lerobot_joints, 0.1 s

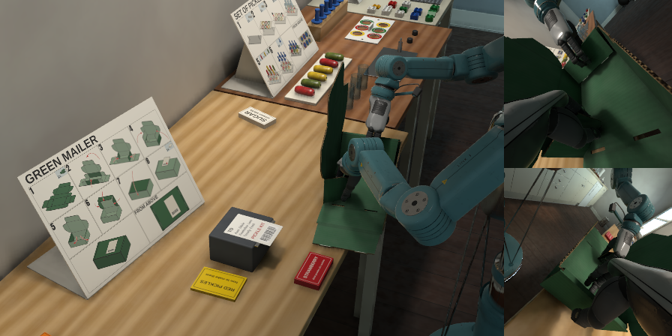R joints 43 28 -50 95 67 -72 -50, 449 -81 902, 14 -4 -99, -5 100 -5, 44, tips 16 18 124, 21 80 123, 4 74 125. L joints 43 39 -62 103 46 -51 -9, 465 120 869, 16 8 -98, -49 87 -1, 0, tips 19 -38 124, 20 -50 124, 5 -48 123. Torso joints 373. Base. Camera 68 1526 1912, 35 -75 -55, -91 -42 0
{"right_j1.pos": 43.3, "right_j2.pos": 27.7, "right_j3.pos": -49.5, "right_j4.pos": 95.1, "right_j5.pos": 66.6, "right_j6.pos": -72.5, "right_j7.pos": -50.1, "right_grip.pos": 46, "right_thumb_x.pos": 15.9, "right_thumb_y.pos": 18.3, "right_thumb_z.pos": 124.1, "right_index_x.pos": 21.0, "right_index_y.pos": 80.5, "right_index_z.pos": 123.3, "right_middle_x.pos": 4.1, "right_middle_y.pos": 74.0, "right_middle_z.pos": 124.9, "left_j1.pos": 42.6, "left_j2.pos": 39.5, "left_j3.pos": -62.0, "left_j4.pos": 102.7, "left_j5.pos": 46.0, "left_j6.pos": -50.8, "left_j7.pos": -8.5, "left_grip.pos": 0, "left_thumb_x.pos": 18.8, "left_thumb_y.pos": -38.2, "left_thumb_z.pos": 124.4, "left_index_x.pos": 20.5, "left_index_y.pos": -50.4, "left_index_z.pos": 123.6, "left_middle_x.pos": 5.3, "left_middle_y.pos": -48.3, "left_middle_z.pos": 122.8, "t1.pos": 372.5, "forward.pos": 0.0, "left.pos": 0.0, "turn_left.pos": 0.0}

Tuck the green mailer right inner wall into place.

{"right_j1.pos": 43.7, "right_j2.pos": 27.4, "right_j3.pos": -49.6, "right_j4.pos": 93.9, "right_j5.pos": 67.1, "right_j6.pos": -72.5, "right_j7.pos": -51.4, "right_grip.pos": 41, "right_thumb_x.pos": 15.7, "right_thumb_y.pos": 18.8, "right_thumb_z.pos": 124.1, "right_index_x.pos": 21.0, "right_index_y.pos": 74.5, "right_index_z.pos": 125.5, "right_middle_x.pos": 4.1, "right_middle_y.pos": 73.7, "right_middle_z.pos": 125.5, "left_j1.pos": 42.3, "left_j2.pos": 39.5, "left_j3.pos": -62.2, "left_j4.pos": 101.9, "left_j5.pos": 46.1, "left_j6.pos": -50.1, "left_j7.pos": -9.2, "left_grip.pos": 0, "left_thumb_x.pos": 21.8, "left_thumb_y.pos": -62.2, "left_thumb_z.pos": 114.4, "left_index_x.pos": 19.8, "left_index_y.pos": -30.6, "left_index_z.pos": 112.4, "left_middle_x.pos": 5.1, "left_middle_y.pos": -43.2, "left_middle_z.pos": 119.9, "t1.pos": 372.2, "forward.pos": 0.0, "left.pos": 0.0, "turn_left.pos": 0.0}
